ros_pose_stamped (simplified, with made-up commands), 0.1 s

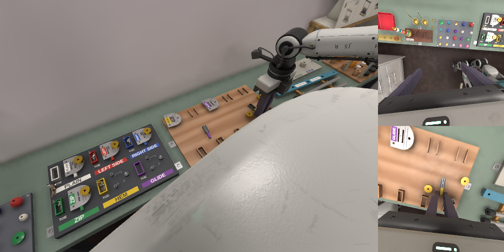R 285 -549 13, 0 0 -100, -11 -99 0, 17. L 357 421 304, 0 0 -100, 0 -100 0, 128. Base. Head -42 52. Camera 126 -50 511, 46 -41 -79, -67 -74 0
right_pose: {position: {x: 0.2851, y: -0.5493, z: 0.0134}, orientation: {x: -0.999, y: 0.055, z: 0.000, w: 0.000}}
right_gripper: {position: 0.0168}
left_pose: {position: {x: 0.3571, y: 0.4207, z: 0.3041}, orientation: {x: 1.000, y: 0.001, z: 0.001, w: 0.000}}
left_gripper: {position: 0.1280}
base: {forward: 0.0000, left: 0.0000, turn_left: 0.000}
head: {pan: -0.735, tilt: 0.909}

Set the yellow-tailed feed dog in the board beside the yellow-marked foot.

right_pose: {position: {x: 0.2853, y: -0.5494, z: 0.0135}, orientation: {x: -0.999, y: 0.055, z: 0.000, w: 0.000}}
right_gripper: {position: 0.0118}
